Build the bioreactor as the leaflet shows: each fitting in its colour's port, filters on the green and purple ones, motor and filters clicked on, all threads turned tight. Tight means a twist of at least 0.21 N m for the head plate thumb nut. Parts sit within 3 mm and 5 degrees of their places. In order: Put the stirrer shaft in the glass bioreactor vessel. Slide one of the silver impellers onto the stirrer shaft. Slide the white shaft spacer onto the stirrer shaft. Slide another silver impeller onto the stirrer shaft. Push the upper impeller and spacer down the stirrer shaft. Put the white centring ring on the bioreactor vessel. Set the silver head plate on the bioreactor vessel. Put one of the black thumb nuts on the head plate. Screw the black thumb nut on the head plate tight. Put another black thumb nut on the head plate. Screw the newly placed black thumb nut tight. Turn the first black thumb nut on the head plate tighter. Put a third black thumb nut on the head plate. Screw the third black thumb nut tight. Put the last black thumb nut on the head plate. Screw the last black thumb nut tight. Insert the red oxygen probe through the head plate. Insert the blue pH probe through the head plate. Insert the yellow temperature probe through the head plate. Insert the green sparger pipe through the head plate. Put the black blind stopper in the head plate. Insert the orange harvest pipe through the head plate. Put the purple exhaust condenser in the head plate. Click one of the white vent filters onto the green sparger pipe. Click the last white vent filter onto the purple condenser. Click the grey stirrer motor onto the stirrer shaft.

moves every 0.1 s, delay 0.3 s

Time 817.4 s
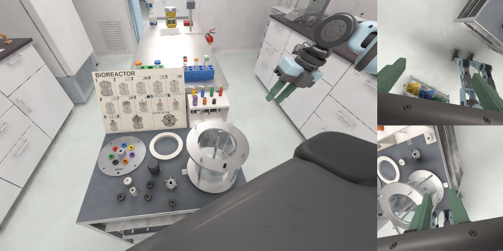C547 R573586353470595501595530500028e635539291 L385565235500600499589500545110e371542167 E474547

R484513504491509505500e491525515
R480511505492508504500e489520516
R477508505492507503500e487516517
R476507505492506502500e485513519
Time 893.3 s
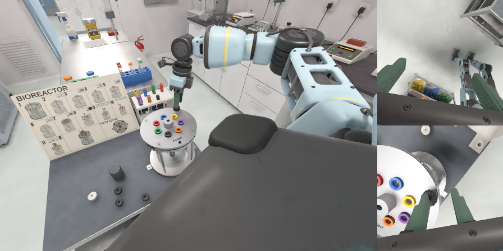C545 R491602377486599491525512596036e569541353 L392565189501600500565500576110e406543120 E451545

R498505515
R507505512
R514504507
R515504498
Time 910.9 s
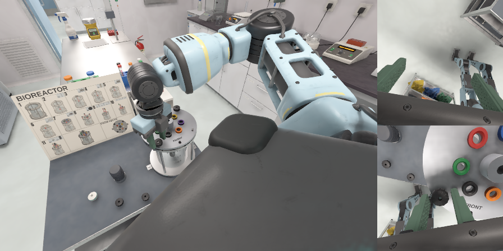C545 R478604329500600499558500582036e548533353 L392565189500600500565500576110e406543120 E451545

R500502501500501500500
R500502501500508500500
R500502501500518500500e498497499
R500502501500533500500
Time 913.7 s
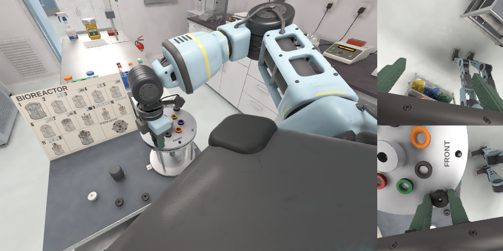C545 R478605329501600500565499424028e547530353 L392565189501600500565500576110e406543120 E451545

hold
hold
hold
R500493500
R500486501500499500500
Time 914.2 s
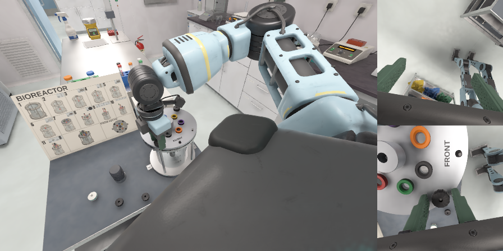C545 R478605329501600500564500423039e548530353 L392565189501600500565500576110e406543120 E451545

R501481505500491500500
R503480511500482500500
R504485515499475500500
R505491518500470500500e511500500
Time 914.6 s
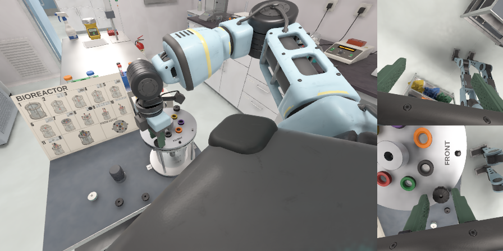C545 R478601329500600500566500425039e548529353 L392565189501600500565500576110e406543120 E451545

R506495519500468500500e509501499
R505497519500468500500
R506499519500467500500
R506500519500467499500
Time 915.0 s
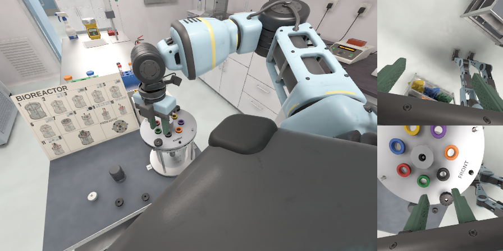C545 R480595336500600499590500457039e553528352 L392565189501600500565500576110e406543120 E451545

R505499519500468500500
R505500519500467500500e507503500
R506501519501467500500e506503500
R506501519501467500500e506504500
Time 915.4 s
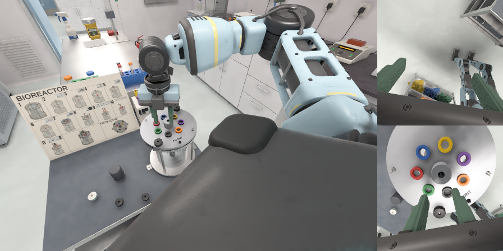C545 R482594345500600498600500505039e557531353 L392565189501600500565500576110e406543120 E451545

R506502519500468500500e505505500
R505500519500468500500e503503500
R505503519500467500500e504504500
R505504519500467500500e504503500
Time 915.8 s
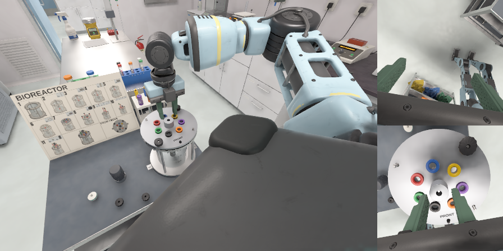C545 R485594352500600499586500552039e561532353 L392565188501600500565500576110e406543120 E451545

R505502519501467500500
R506504518501467500500
R506504519500467500500
R505505519500468500500
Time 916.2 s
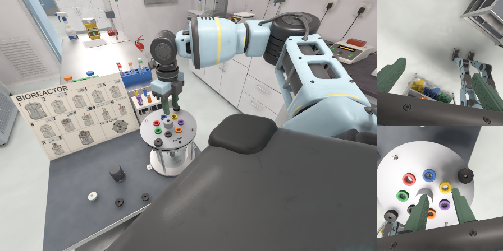C545 R487596362500600499546501589039e563534353 L392565189501600500565500576110e406543120 E451545

R504506516500471500500
R504506514500476500500
R503506510500483500500
R502506506501490500500
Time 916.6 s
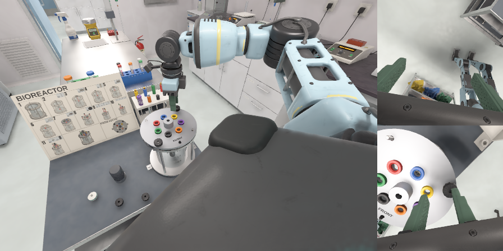C545 R489598369500600498505502600039e563536353 L392565189501600500565500576110e406543120 E451545

R500503502501495500500
R500501500
hold
hold
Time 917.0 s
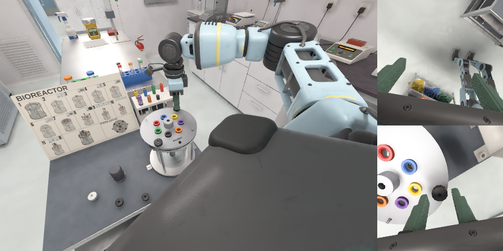C545 R490600373500600499483501599039e564538353 L392565189501600500565500576110e406543120 E451545

R500505499e499498500
R500510499500501500500
R500511499
R500510500
R500506500
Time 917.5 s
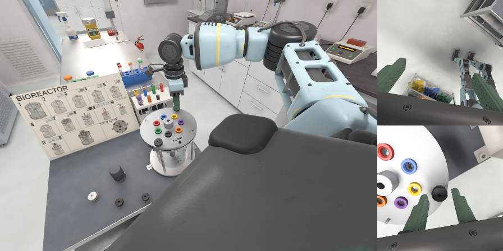C545 R490602373501600499482501598039e563538353 L392565189501600500565500576110e406543120 E451545

hold
R500500500
R500500500500500500474
hold
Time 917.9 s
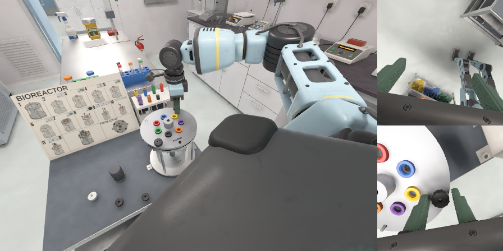C545 R490605373500600499483501599039e563539353 L392565189501600500565500576110e406543120 E451545

hold
hold
R500500500500501500500
R500500500500508500500
R500500500500518500500
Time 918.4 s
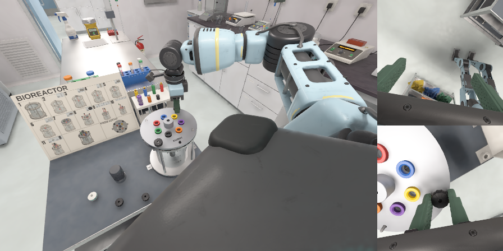C545 R490605373500600499483501599027e563539353 L392565189501600500565500576110e406543120 E451545

R500500500500531500500
R500500500500543500500e499498500
R500500500500548500500
R500500499500549500500e499498500
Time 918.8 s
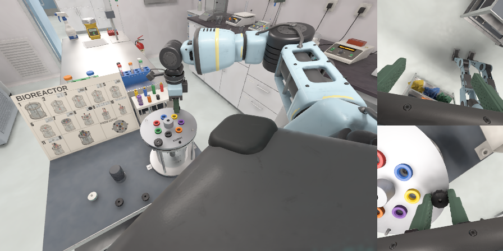C545 R490605373500600499502501600027e563539353 L392565189501600500565500576110e406543120 E451545

R500500499500549500500
R500500499500549500500e501496499
R500500499500549500500
R500500499500548500500
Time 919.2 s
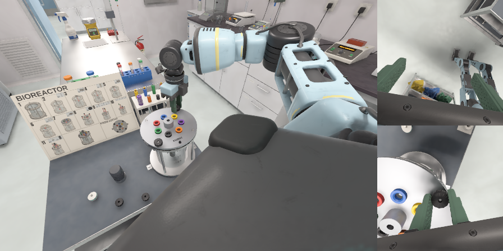C545 R490605373500600499560501580027e563538353 L392565189501600500565500576110e406543120 E451545

R500500499500549500500
R500500499500549500500e500498500
R500500499500549500500
R499500499500548500500e499498500
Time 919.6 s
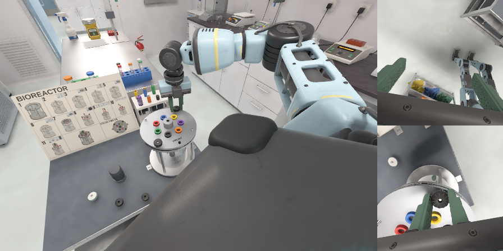C545 R490606373500600499599500510027e563539353 L392566189501600500565500576110e406543120 E451545

R499500499500548500500
R499500499500547500500e499498500
R499500499500537500500
R499500499500525500500
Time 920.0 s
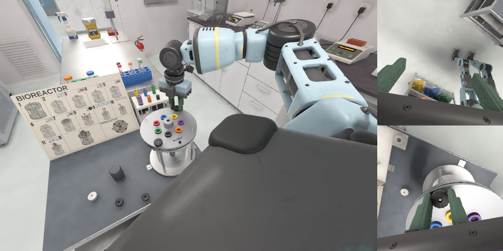C545 R491605373500600499586499449027e563537353 L392565189501600500565500576110e406543120 E451545

R499500499500513501500
hold
hold
R499499500500508500500
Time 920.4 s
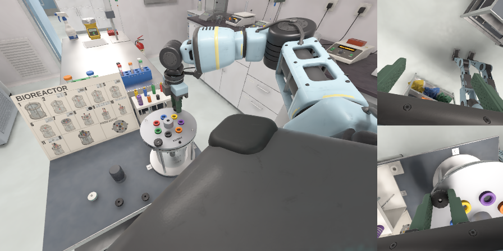C545 R491605373501600499546499411027e563537353 L392565189501600500565500576110e406543120 E451545

R499499500500516500500e498498500
R499499500500515500500
R499499500500511501500
R500499500500513501500
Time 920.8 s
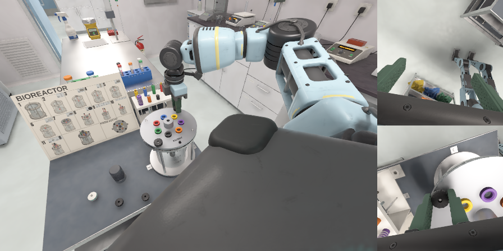C545 R491605373500600499539499408027e563537353 L392565189501600500565500576110e406543120 E451545

R500499500500516500500
R500499500500511500500
hold
hold
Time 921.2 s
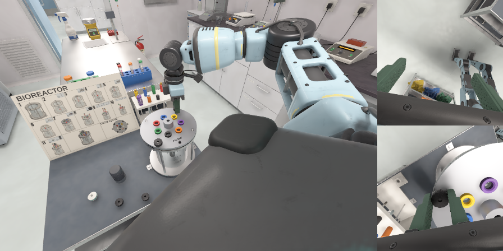C545 R490605373500600499519499402026e563537353 L392565189501600500565500576110e406543120 E451545

hold
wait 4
R500499500500492500510
R500499500500482500507e499498500
R500500500500469500500
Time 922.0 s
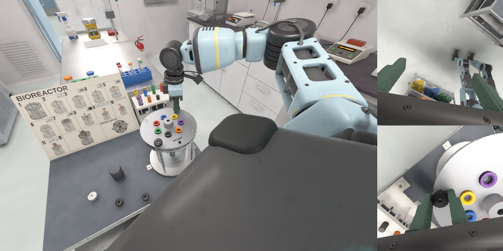C545 R490605373500600499510499400026e563537353 L392565189501600500565500576110e406543120 E451545

R500500500500458500500
R500500500500453500500e500500500
R500500500500453500500
R499500500500453500500
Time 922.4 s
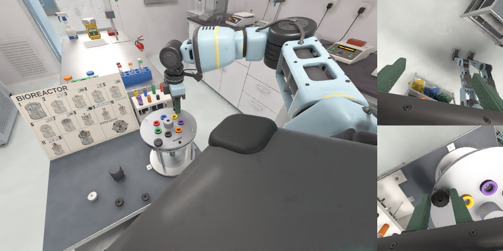C545 R490605373500600499535499406033e563537353 L392565189501600500565500576110e406543120 E451545

R500501500500452500500
R500500500500452500500e501501500
R501500499500453500500
R500499499500452500500e500499500
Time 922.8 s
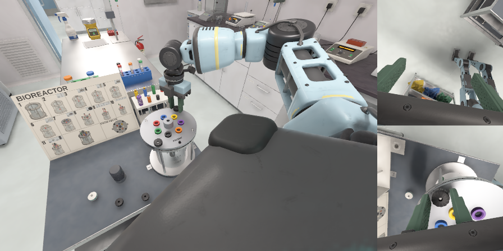C545 R490605373500600499588499452033e563538353 L392566189501600500565500576110e406543120 E451545

R500500500500454500500
R499500500500464500500
R500501500500477500500
R500499500500488500500
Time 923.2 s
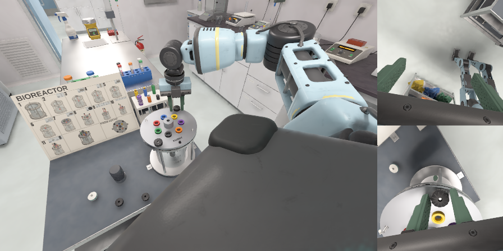C545 R491605373500600499598500522033e563538353 L392565189501600500565500576110e406543120 E451545

hold
R500500500
R500501500500500500480
hold
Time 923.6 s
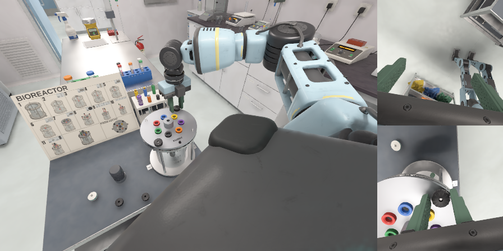C545 R490605373500600499582501558033e563538353 L392565189501600500565500576110e406543120 E451545

R500500500
hold
R499500500500502500500
R499500500500509500500
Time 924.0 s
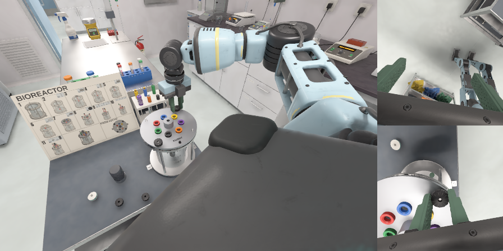C545 R490605373500600499581501558027e563539353 L392565189501600500565500576110e406543120 E451545

R499500500500518500500e499498500
R499500500500534500500
R500500500500545500500e499498500
R500500499500540500500
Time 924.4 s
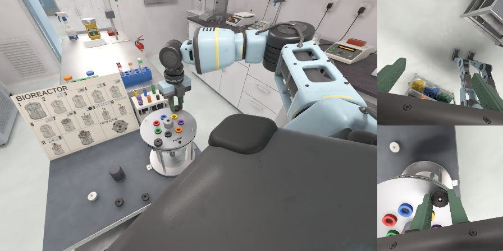C545 R490605373500600499586500551026e563539353 L392565189501600500565500576110e406543120 E451545

R499500499500528500500
R499500500500515501500
R499500500500506501500
hold
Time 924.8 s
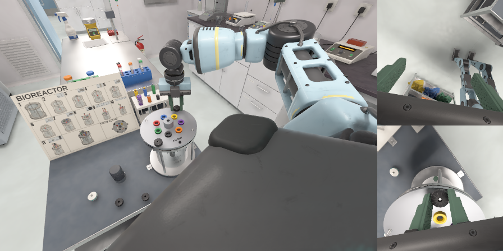C545 R491605373501600499600499501027e563538353 L392565189501600500565500576110e406543120 E451545

R499500500500502500500
hold
R499500500500503500500
R499500500500510500500
R499500500500516500500
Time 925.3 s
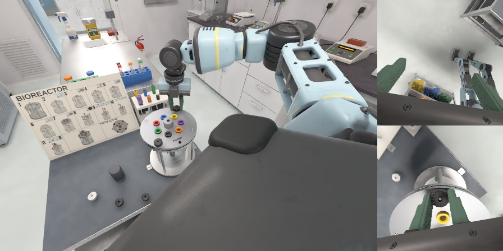C545 R490605373500600499600500493027e563538353 L392565189501600500565500576110e406543120 E451545

R499500500500515500500e499498500
R499500500500512500500
R499500500500514501500
R499500500500516501500
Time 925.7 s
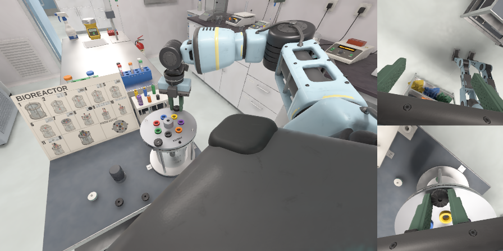C545 R490605373500600499598499479027e563538353 L392565189501600500565500576110e406543120 E451545

R499500500500511500500
hold
hold
R500500501500502500513
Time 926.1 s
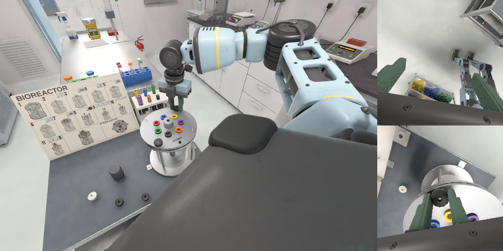C545 R490605372500600499592499461026e563538353 L392565189501600500565500576110e406543120 E451545

hold
hold
R500500500
hold
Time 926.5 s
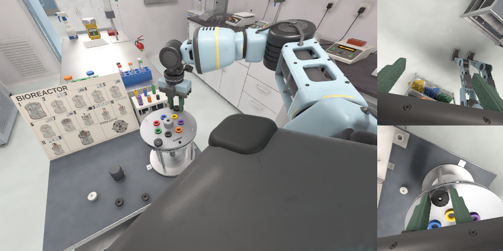C545 R490605373500600499591499459039e563538353 L392565189501600500565500576110e406543120 E451545

hold
hold
hold
R500501500
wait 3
R500493500
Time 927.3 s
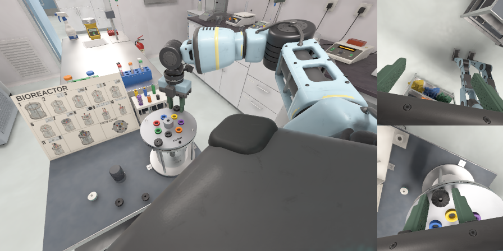C545 R490605373500600499591499458039e563538353 L392565189501600500565500576110e406543120 E451545

R499485499
R495475492e500487498
R488470483
R479475470500499500500
R471486459500498500500
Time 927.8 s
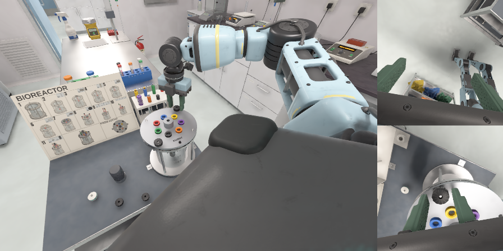C545 R490602372500600499591499458039e563537353 L392565189501600500565500576110e406543120 E451545

R467496454500498500500
R466504454500498500500e465490499
R466509454
R467512455500499500500
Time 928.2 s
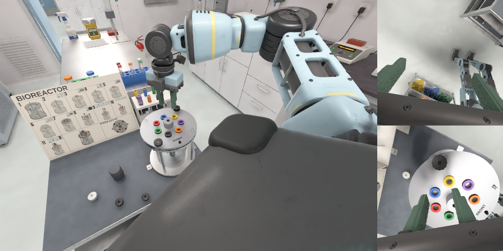C545 R482592360500600499592500460039e557531353 L392565189501600500565500576110e406543120 E451545

R469518455499498500500
R469519457e458500493
R469523458500498501500
R471527459500498500500
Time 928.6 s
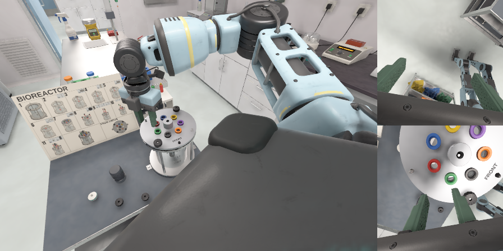C545 R467596341501600500592499462039e541530353 L392566189501600500565500576110e406543121 E451545

R471529461
R473535463500499500500
R476540466500498501500e462518484
R479543470
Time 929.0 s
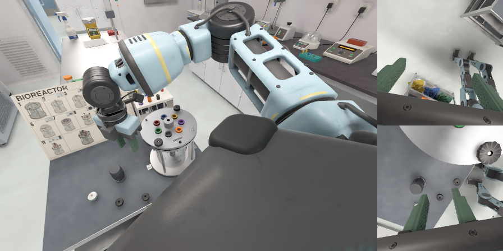C545 R452607320501600500593499464039e518532347 L392565189501600500565500576110e406543120 E451545

R482547475
R486551480500499500500
R490547487e482528487
R494540493e488523490
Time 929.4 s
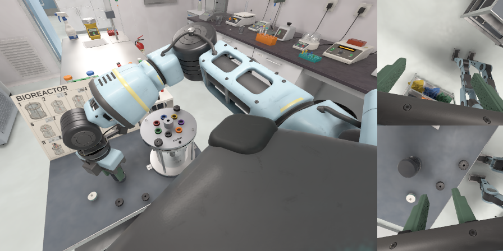C545 R443622307501600500594499466039e505539341 L392565189500600500565500576110e406543120 E451545

R498528497e494517494
R500518499e498511497
R499507500
hold
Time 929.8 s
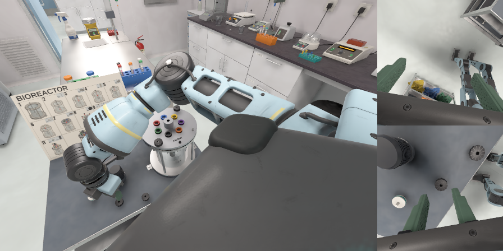C545 R438642301501600501594499466039e496552335 L392565189501600500565500576110e406543120 E451545

R500500500
hold
hold
R501505500
